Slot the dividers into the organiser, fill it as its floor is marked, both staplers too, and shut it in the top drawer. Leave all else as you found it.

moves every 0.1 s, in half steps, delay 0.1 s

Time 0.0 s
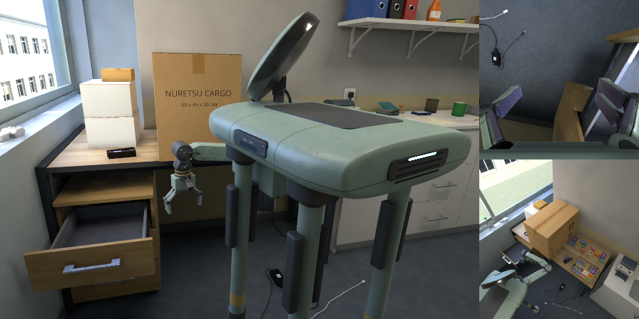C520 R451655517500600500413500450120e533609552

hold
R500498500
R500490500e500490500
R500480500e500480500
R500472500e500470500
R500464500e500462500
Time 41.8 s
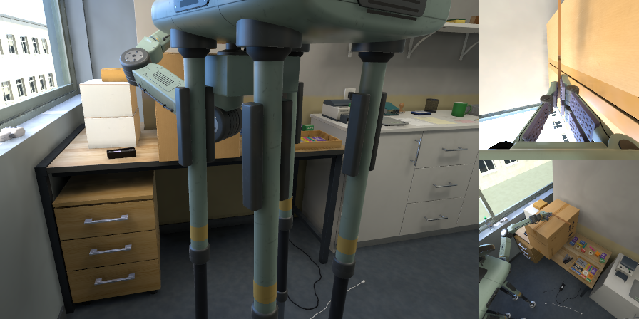C520 R452491624479534592508594467003e421518502

B485460498
B485459498
B484457498
B484456498
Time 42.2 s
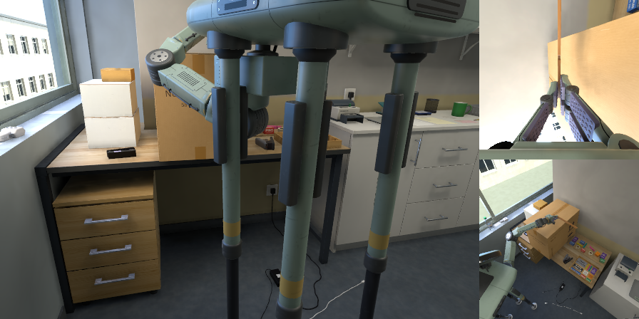C520 R474491630480534592508594467003e444518509

B484457498
B485457498
B485456499
B485457499
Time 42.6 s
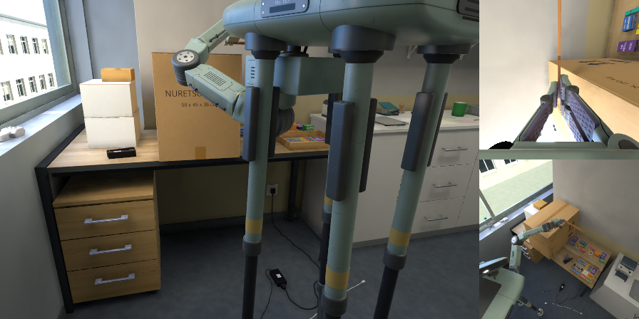C520 R492491634480534592508594467003e460518514

B485458498
B485459498
B486461498
B486464498
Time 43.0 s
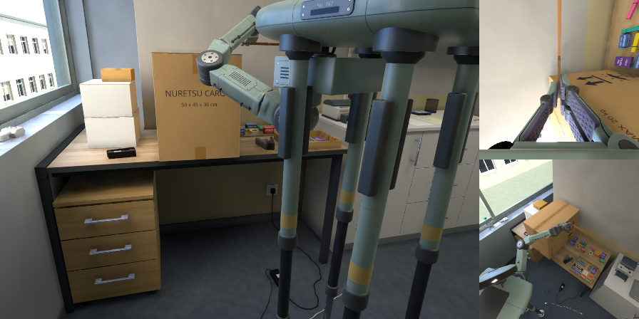C520 R513491640481534592507594467003e479518519

B488467499
B489469499
B490471499
B491475499
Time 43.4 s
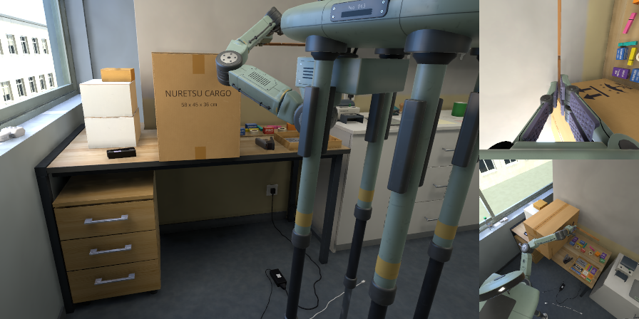C520 R528491644481534592507594467003e495518523

B492478499
B493482499
B495486499
B496490499
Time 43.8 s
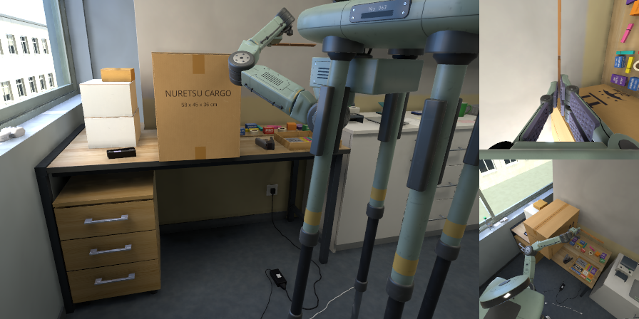C520 R539491646481534592507594467003e506518526

B498494500
B499497500
B501497500
B503493499
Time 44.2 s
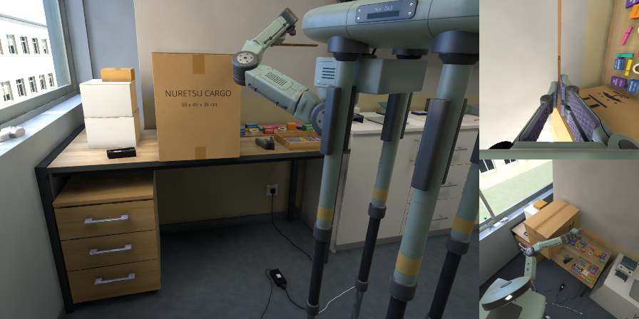C520 R541491647481534592507594467003e509518527

B505487499
B506481498
B508476498
B509472498
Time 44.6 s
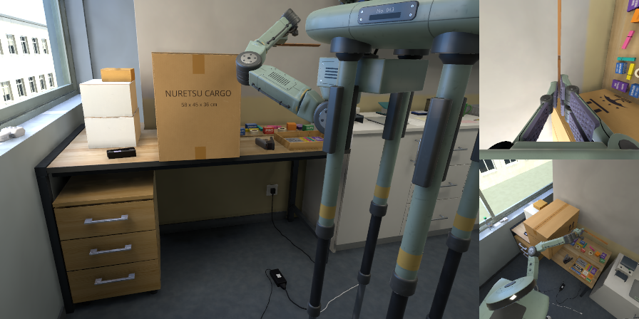C520 R546491653482534592507594467003e512518532

B511467498
B512464497
B513461496
B513460496
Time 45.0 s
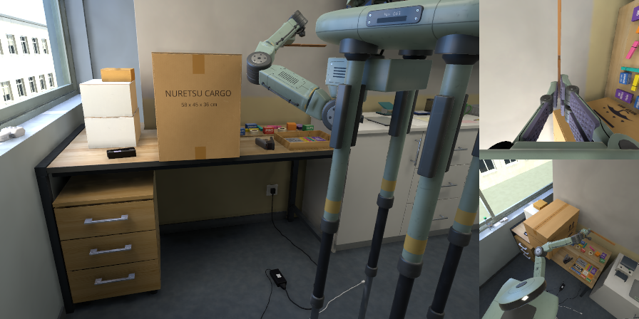C520 R557491665483534592507594467003e522518544

B513459497
B514458497
B514459496
B514459496
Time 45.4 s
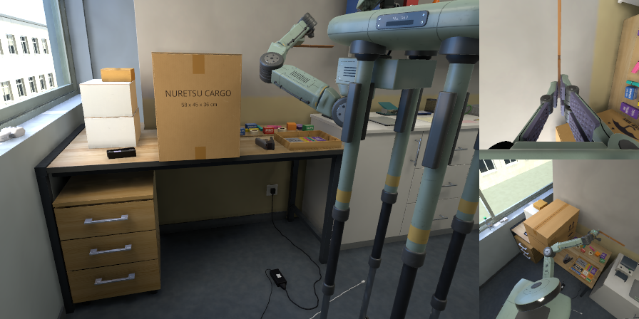C520 R572491681484534593506594466003e535518560

B513461497
B512463497
B512465497
B511469497
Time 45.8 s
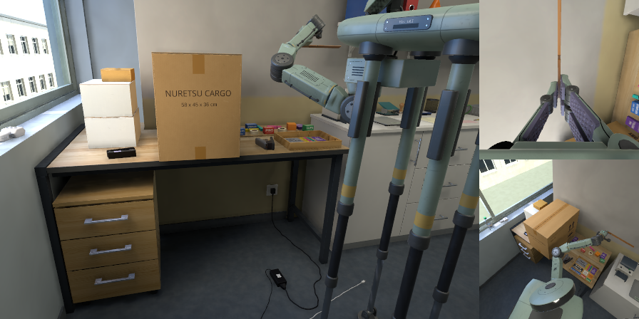C520 R587491697485534593506594466003e551518578

B509474498
B507478498
B506482499
B504488499
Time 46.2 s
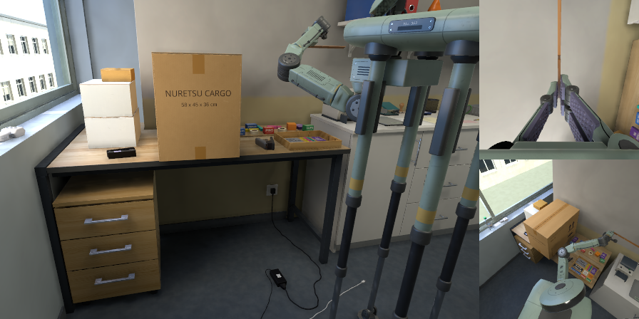C520 R595491705485534593506594466003e557518585

B502494499
hold
hold
hold
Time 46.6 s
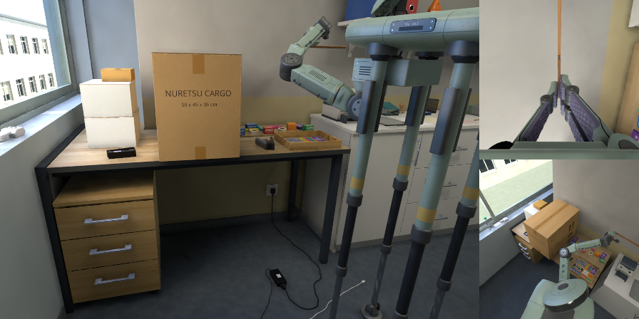C520 R597491707485534593506594466003e559518588

hold
hold
R489520489493500499500
R475546477484498496500
R459570467476496496500e475518477
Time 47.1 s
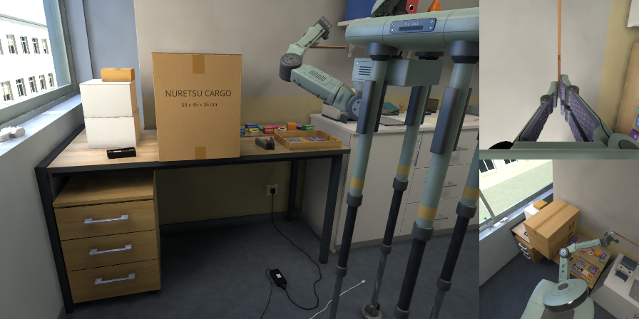C520 R596493706485536592506593464003e559518588

R451584459469496494500e472518472
R446596452465496493500e470524470
R443600449463496491500e470526467
R446596452463496491500e475526472
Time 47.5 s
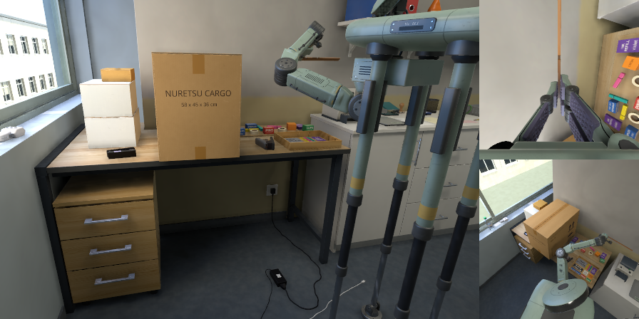C520 R585510697485555582511584446003e552523582

R445598450463496491500e477528475
R445598450465496493500e479528476
R443600449465496493500e480530477
R443600449463496491500e483530480
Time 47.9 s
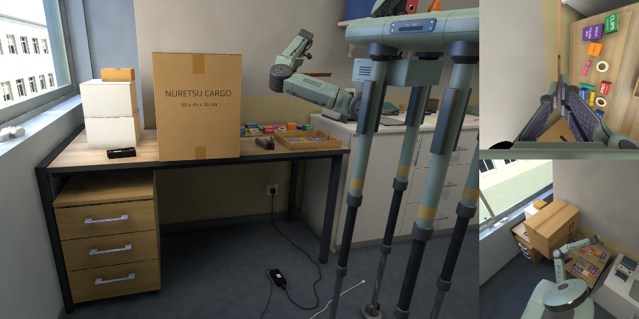C520 R574531686487575565517566427003e547529576

R446598452463496491500e486530483
R456594456465496493500e490528490
R463594460466496494500e493526493
R472590469469498494500e497524500
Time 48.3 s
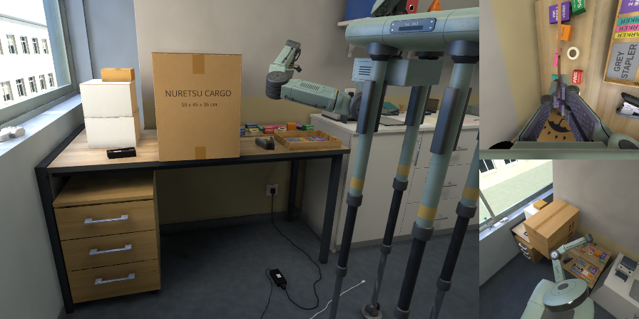C520 R562553676490590542523543413003e543536572

R479582476473500493500
R484580479475500494500
R487582479473500493500
R490584479473500493500e504526513
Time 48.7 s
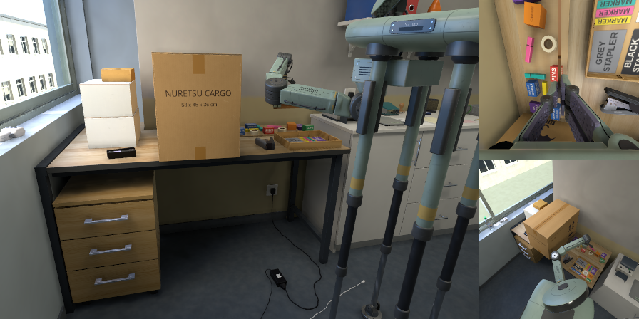C520 R557572670494597522525523406003e543543573

R490580482476500493500
R493566484480500494500
R494548489484500496500
R497524494
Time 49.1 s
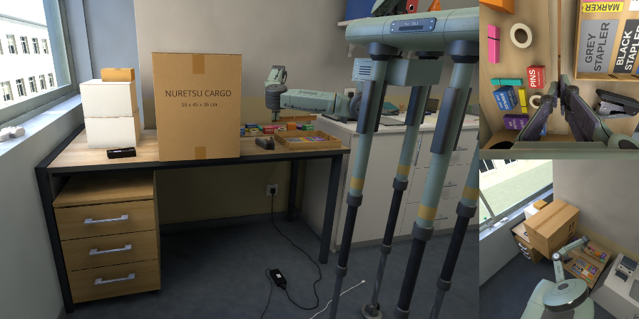C520 R555589665500600504525504403003e544549576

hold
hold
hold
R499524501499500501500
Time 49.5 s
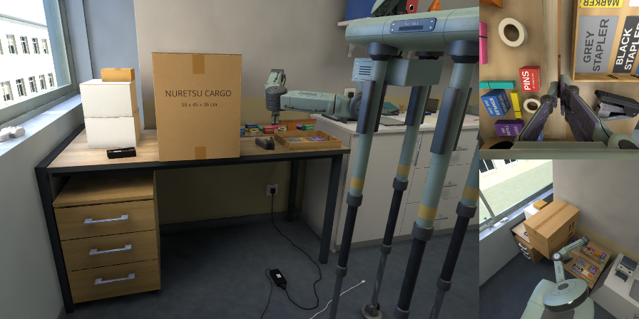C520 R555592665500600500525500403003e545550577

R499546504
R499554504e500520500
R500550503
R500536500
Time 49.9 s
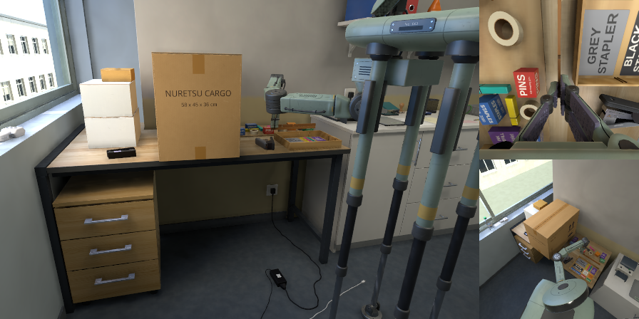C520 R554601665500600499525500403003e545554577

R500528500
R500524500
R500524500
R500520500
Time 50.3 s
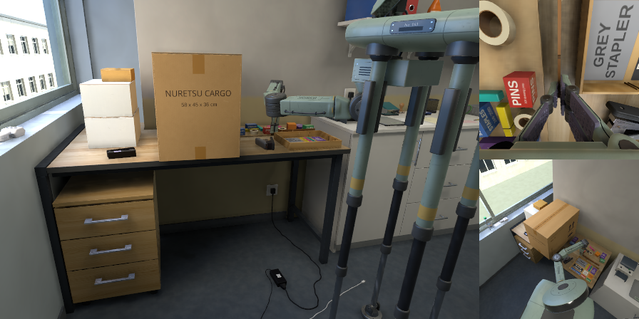C520 R554607665500600500525500403003e545557576

R500512500500500500514
R500506500
hold
hold
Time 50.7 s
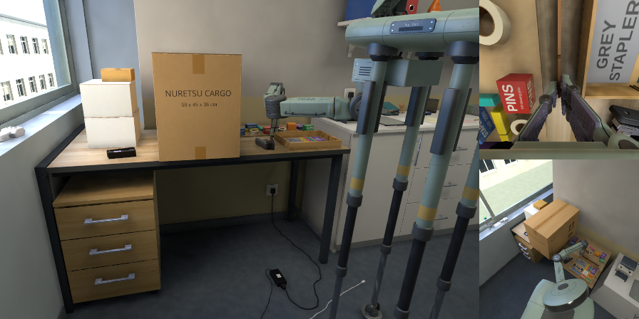C520 R554610665500600500525500403009e545559576

hold
hold
hold
hold
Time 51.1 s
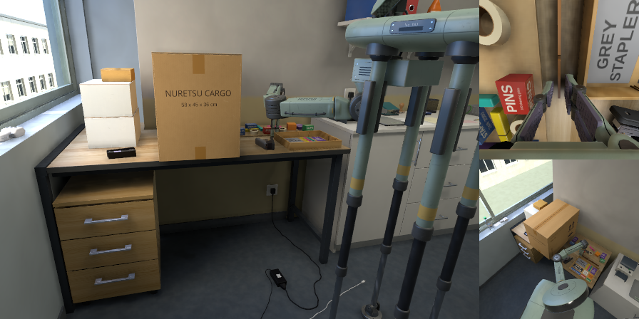C520 R554611665500600500525500403020e545559576

hold
hold
R500476500
R500452500
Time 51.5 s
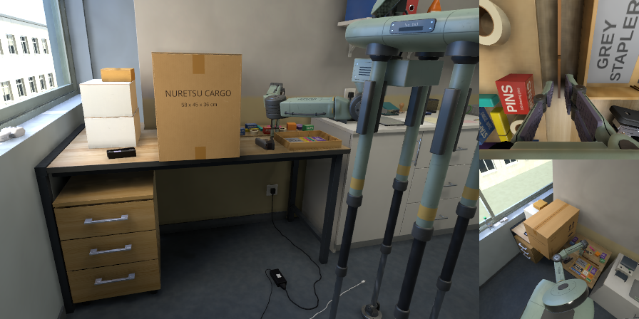C520 R554611665500600500525500403020e545559576

R503438500e500462506
R510438501
R533446510
R558460516
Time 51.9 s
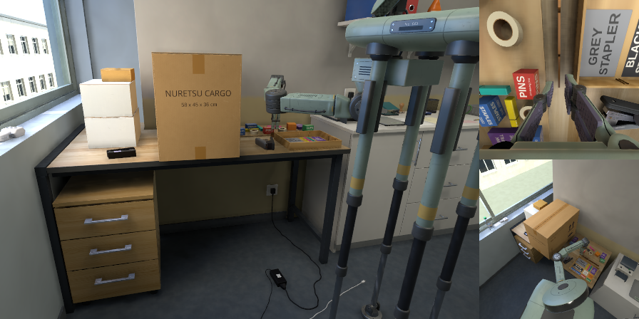C520 R555598666500600500525500403020e545552577

R578476521
R585490523e523492540
R581500521e523496537
R569506518e520502531
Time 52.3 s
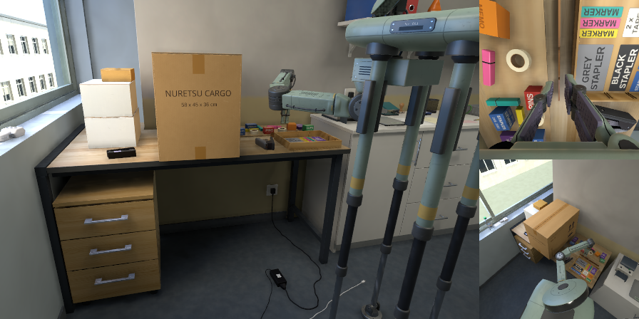C520 R571592670500600500525500403020e549550584

R557516514e517510523
R540518509e513508518
R518512504
R507504501
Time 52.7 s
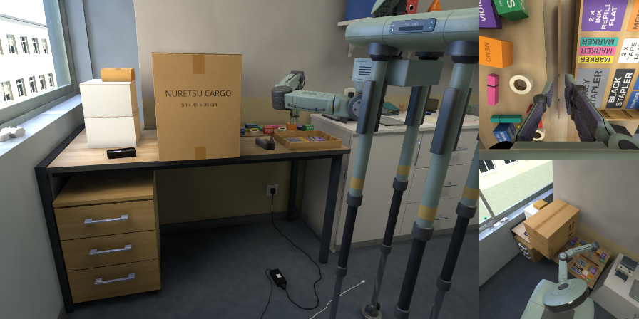C520 R584595673499600500525500403020e553551590

hold
hold
R501524501
R501546501
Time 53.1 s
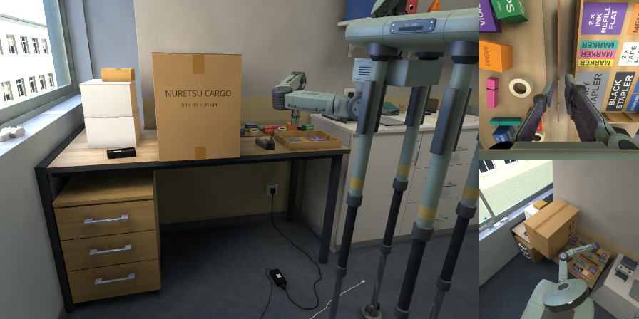C520 R584596673500600500525500403020e553551590

R501554501
R500548500501500499500
R500546500e497518494
R500538500500500500480
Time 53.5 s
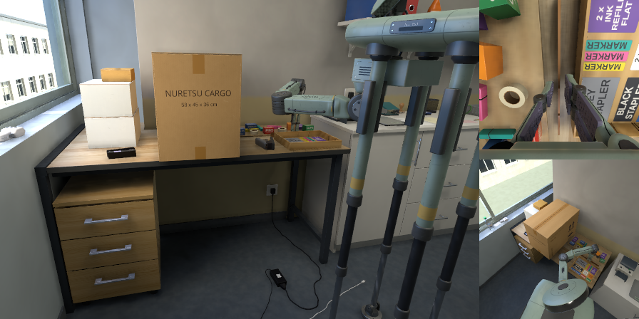C520 R585606673500600500525500403020e553558590

R500522500
hold
R500500500
hold
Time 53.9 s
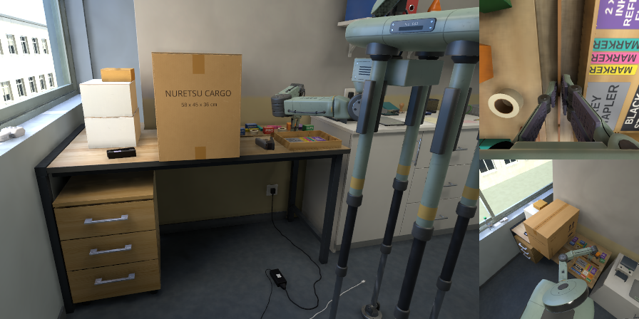C520 R584611673500600500525500403005e553559589

hold
hold
hold
R500496500
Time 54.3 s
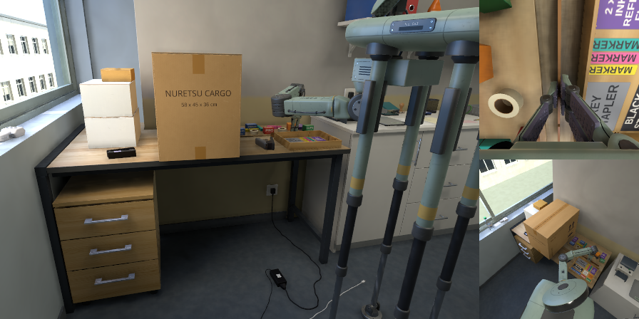C520 R585611673500600500525500403003e553559589

R500472500
R500448500500502500500
R503436494500504500500
R506442486500510500500
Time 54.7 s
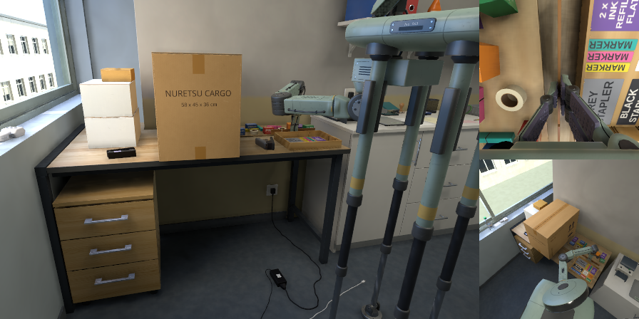C520 R584606673500600500525500403003e553557589

R506458483500534500500e493472493
R506478483500558500500
R506488483500568500500
R507492479500568500500
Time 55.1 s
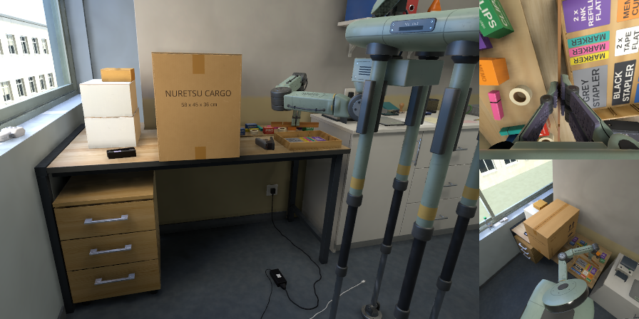C520 R586596670500600501500501400003e551552588

R509492477500570500500e492494489
R510494476499570501500
R509496475499570501500
R509496475500570500500
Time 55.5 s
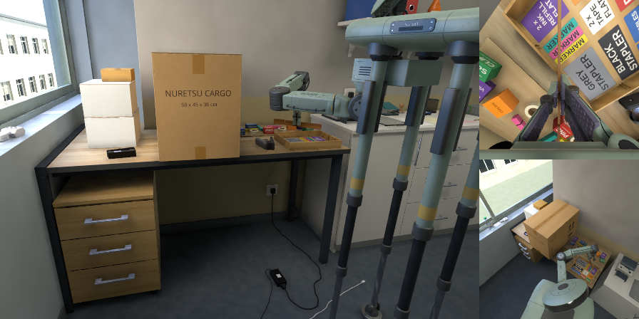C520 R587595665500600501450500414003e549551585

R507496476500570500500
R507496476500570500500
R509496477500570500500
R509498477500570500500
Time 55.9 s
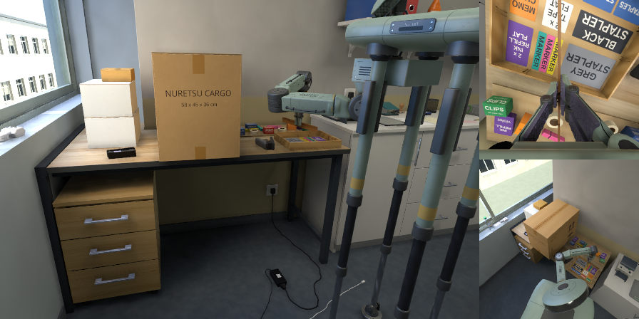C520 R589594660500600501413500451003e547553582

R507498479500568500500
R509498480500570500500
R509500480500572500500
R506500480500570500500
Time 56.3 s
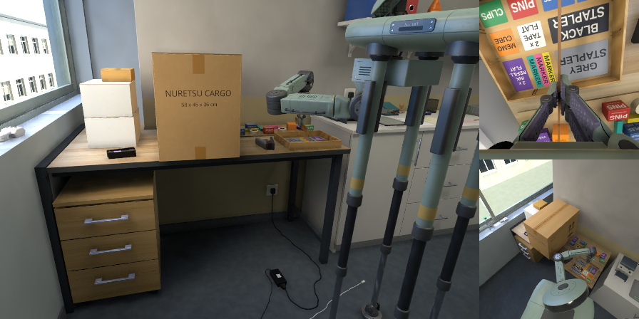C520 R591593655500600502400500503003e546555579

R506500480500570500500e486454480
R507500482500570500500e489454480
R506500483500570500500e493486487
R506502483499570499500
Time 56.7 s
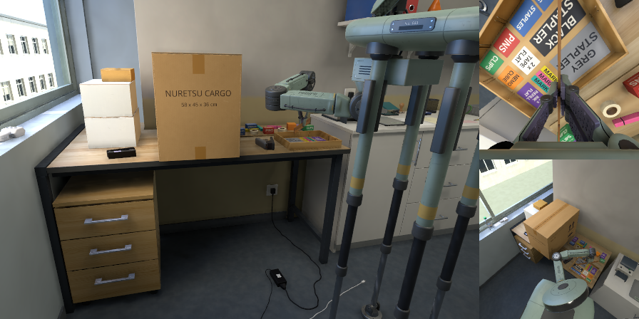C520 R593593651501600502416500554003e544549575

R506502483500568500500e494472486
R507506482500568500500e493474484
R506508480500560500500e493494484
R509514477501546499500
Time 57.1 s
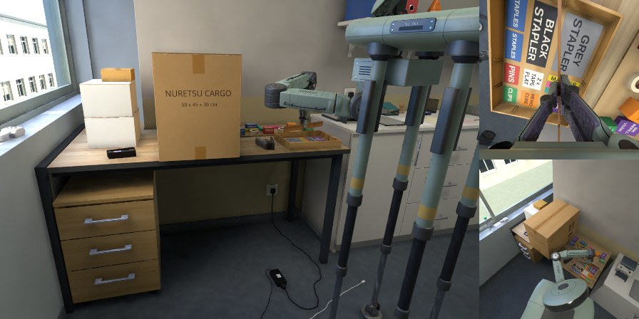C520 R594594647502600501454500589003e543547573

R510522473500526500500
R510524470
R509518480
R504508493
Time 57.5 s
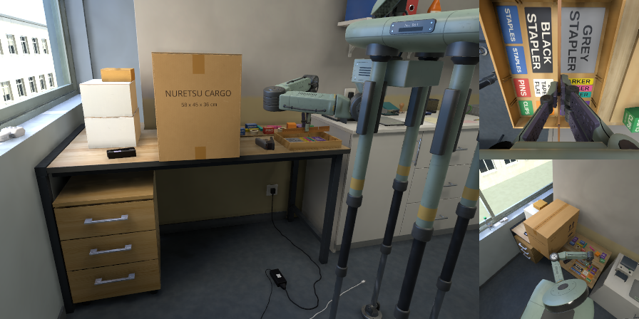C520 R596598641502600501475500597003e541550569

hold
hold
R499504499501500499500
R497510497
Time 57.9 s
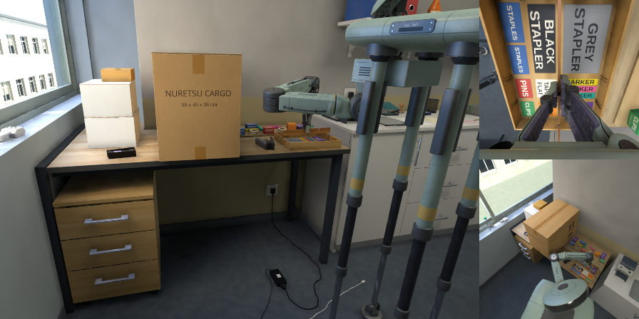C520 R596599640502600500475500597003e541551569

R497510497
hold
R499502499
R496500499
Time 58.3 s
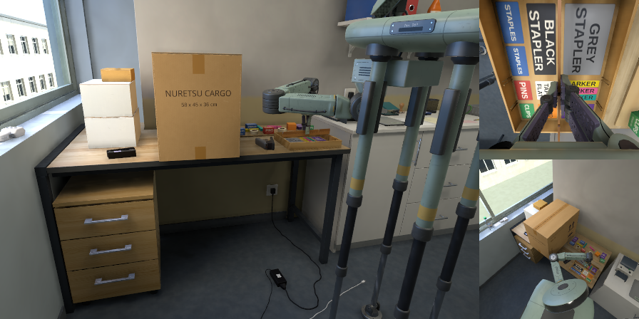C520 R596601640503600501475500597003e541552568

R497500500
R499502501
R500504500499500501500
R500506500499500504500
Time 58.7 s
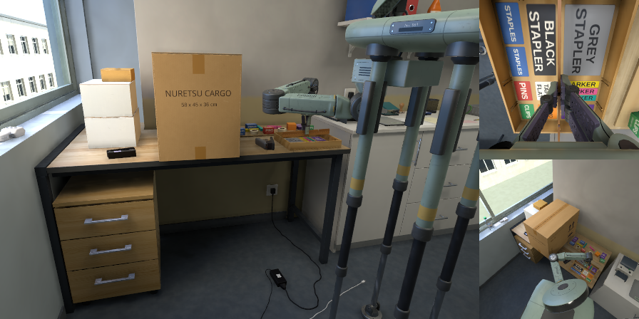C520 R595601640503600501475500597003e540552567

hold
hold
hold
R499504499499500501500
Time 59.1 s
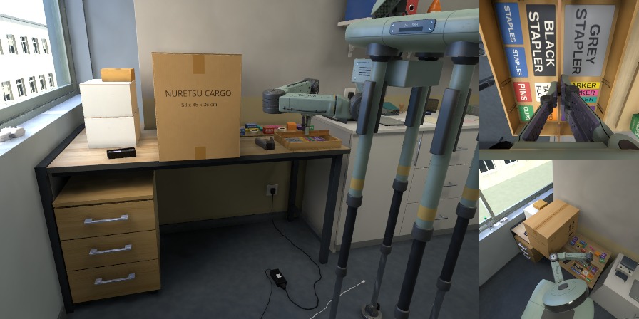C520 R596602640501600500475500597003e541552568

R499508499
R500510500
R500508500
R500506500
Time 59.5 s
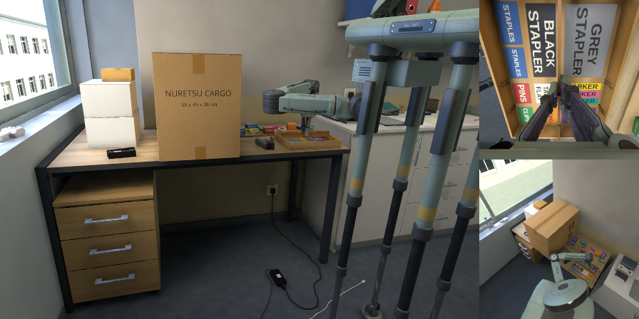C520 R595604640500600500475500597003e541552568

R500508500
hold
hold
hold
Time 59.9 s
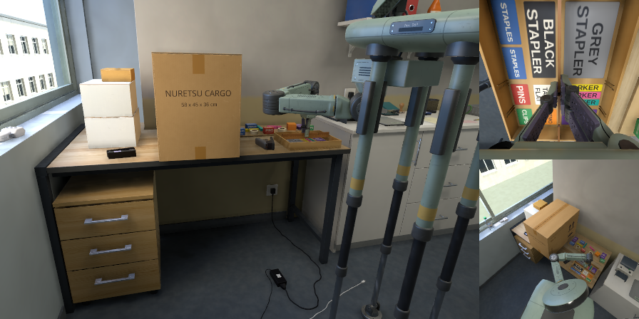C520 R595605640500600500475500597003e541553568

R500508500
R500518500
R500522500e499506496
R500520500e499502496
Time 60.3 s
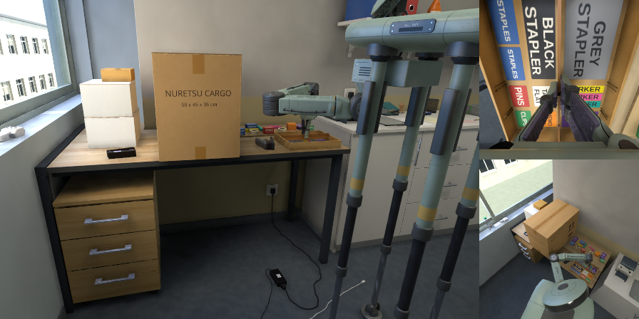C520 R595607640500600500475500597003e541554568

R500516500
R500514500501500501510
hold
hold
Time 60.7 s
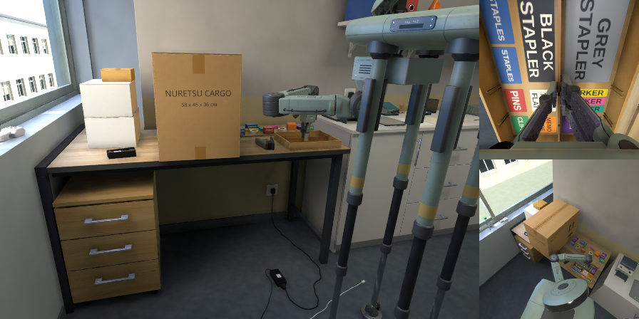C520 R595611640500600500475500597009e541555568

hold
R500500500
hold
hold
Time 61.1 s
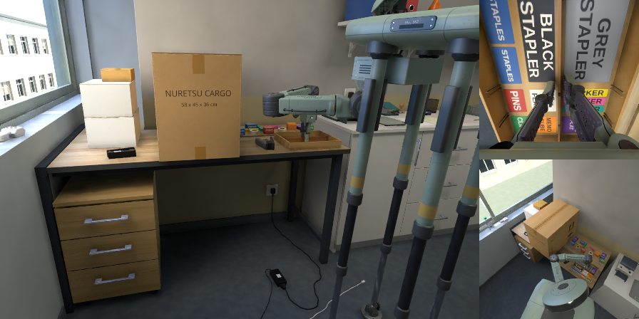C520 R595611640500600500475500597016e541555568

hold
hold
hold
hold
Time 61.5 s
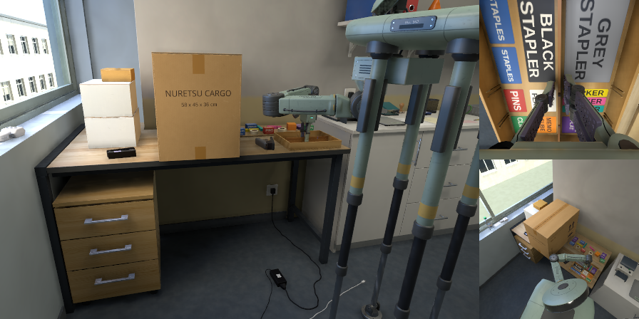C520 R595611640500600500475500597016e541555568

hold
hold
R500474500
R500446500500498500504
